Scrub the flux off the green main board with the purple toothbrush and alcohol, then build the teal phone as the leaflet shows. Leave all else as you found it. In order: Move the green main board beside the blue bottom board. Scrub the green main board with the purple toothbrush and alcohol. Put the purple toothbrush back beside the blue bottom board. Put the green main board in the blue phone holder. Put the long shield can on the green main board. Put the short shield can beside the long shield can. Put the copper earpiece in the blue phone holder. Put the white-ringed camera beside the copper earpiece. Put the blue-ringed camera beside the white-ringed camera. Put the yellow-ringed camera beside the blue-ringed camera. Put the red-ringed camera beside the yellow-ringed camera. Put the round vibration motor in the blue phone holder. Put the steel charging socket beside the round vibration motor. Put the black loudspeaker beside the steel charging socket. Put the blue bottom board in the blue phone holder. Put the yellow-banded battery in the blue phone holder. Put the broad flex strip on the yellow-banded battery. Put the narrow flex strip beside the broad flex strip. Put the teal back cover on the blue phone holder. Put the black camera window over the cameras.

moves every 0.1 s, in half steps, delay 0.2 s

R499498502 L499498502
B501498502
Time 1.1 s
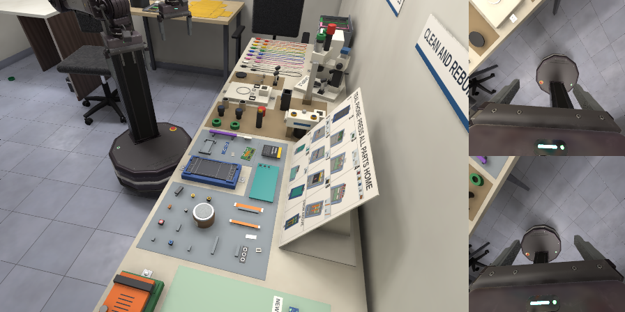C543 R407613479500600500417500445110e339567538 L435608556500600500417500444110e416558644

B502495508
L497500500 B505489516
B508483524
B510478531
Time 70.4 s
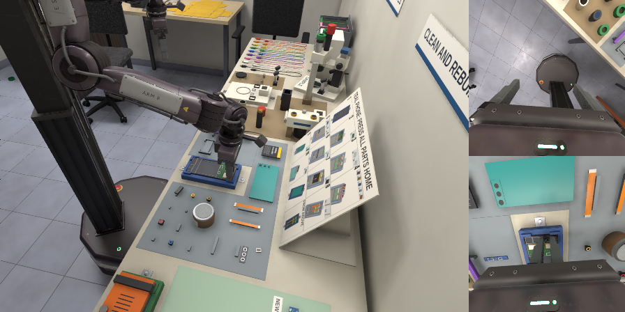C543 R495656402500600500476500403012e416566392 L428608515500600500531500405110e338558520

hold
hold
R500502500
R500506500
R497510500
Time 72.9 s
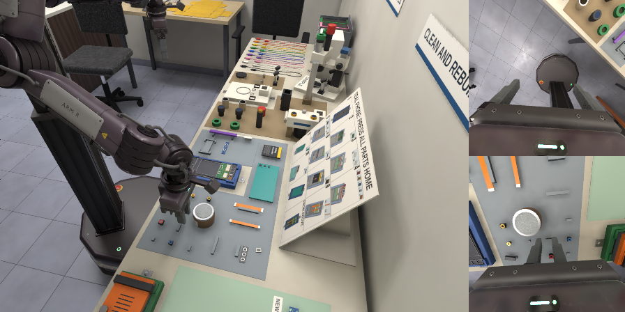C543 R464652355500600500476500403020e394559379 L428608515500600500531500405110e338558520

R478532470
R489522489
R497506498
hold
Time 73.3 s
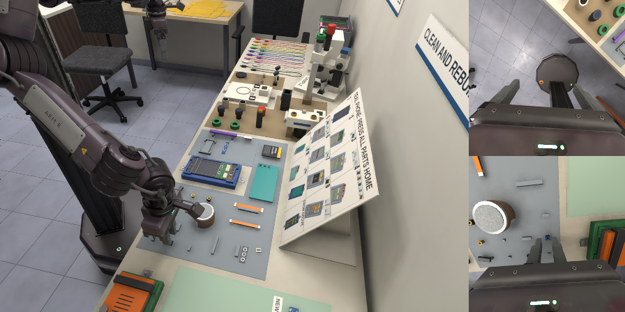C543 R458658345500600500476500403020e393556374 L428608515500600500531500405110e338558520

hold
hold
hold
R499508502
R499518502500500500497
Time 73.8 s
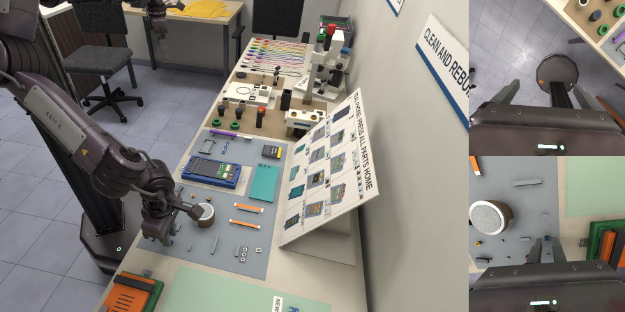C543 R458658345500600500476500403020e393556374 L428608515500600500531500405110e338558520

R500516500
R499510502
hold
hold
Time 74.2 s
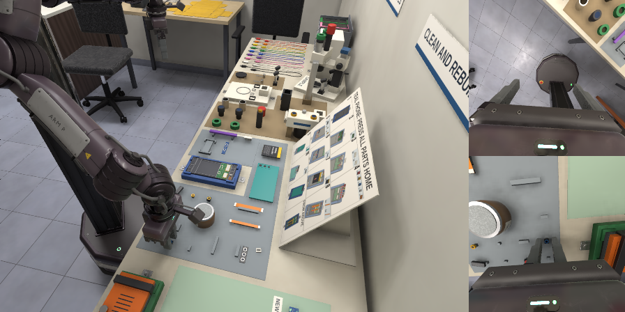C543 R458661345500600500476500403020e395557374 L428608515500600500531500405110e338558520

R499498502500500500497
hold
R498498499500500500497
R497498500
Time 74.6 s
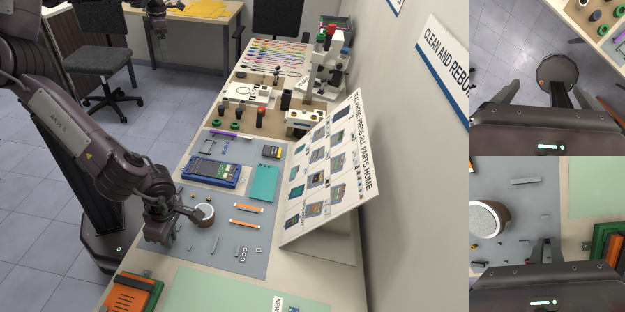C543 R458661345500600500476500403014e395557374 L428608515500600500531500405110e338558520

R499498502500500500497
hold
hold
R502476507
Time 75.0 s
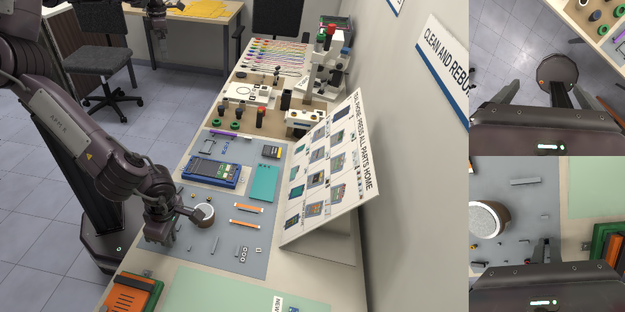C543 R458661345500600500476500403009e395557374 L428608515500600500531500405110e338558520

R508456516
R522450540500500500496
R538456565500500500508
R549472581
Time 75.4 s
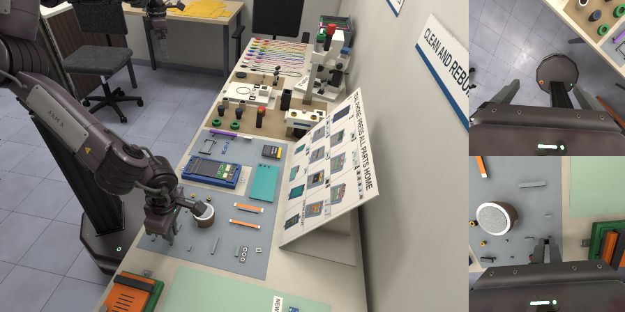C543 R459656347500600500476500403009e393557375 L428608515500600500531500405110e338558520

R554490584
R556498588
R556498588
R553498589
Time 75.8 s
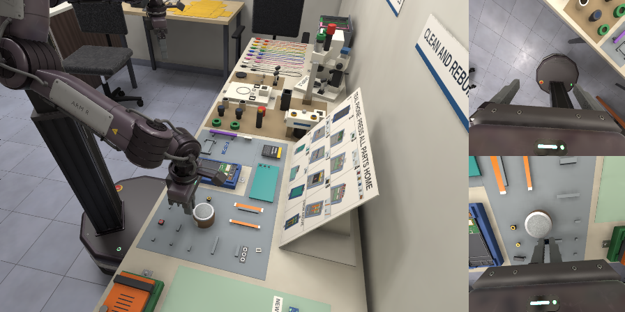C543 R471651365500600500476500403009e396560381 L428608515500600500531500405110e338558520

R554498587
R554498587
R553500589
R551502585
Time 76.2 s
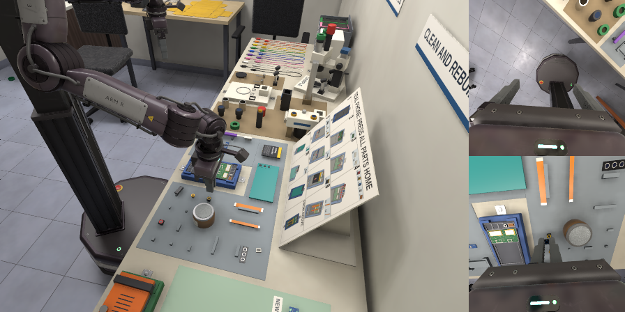C543 R483651384500600500476500403010e403564387 L428608515500600500531500405110e338558520

R547506579
R533518558
R520530533
R507522513
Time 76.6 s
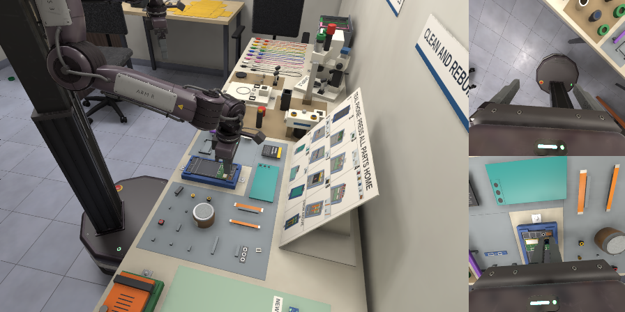C543 R494652402500600500476500403010e413566393 L428608515500600500531500405110e338558520

hold
hold
R497498500
hold
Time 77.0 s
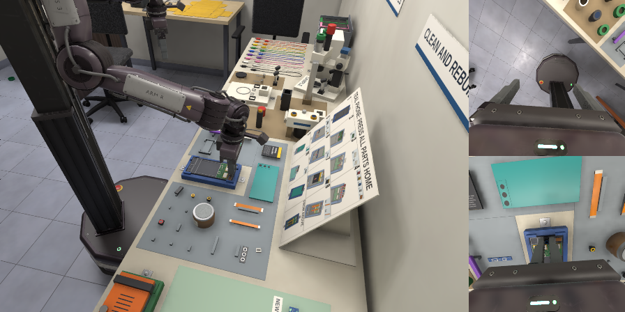C543 R496656404500600500476500403010e417566393 L428608515500600500531500405110e338558520

R499502502
R500504500
R498504499
R497502500
